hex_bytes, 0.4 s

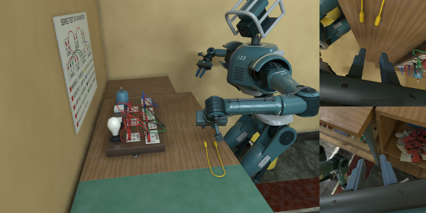R 265 514 1805, -52 71 -46, -67 -1 74, 28. L 174 469 903, 4 69 72, -100 -1 7, 28. Base. Camera 595, -2 38 92, 100 5 0

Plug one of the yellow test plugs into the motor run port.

800800800800800800BEA800800800800800800BFA8007A0800
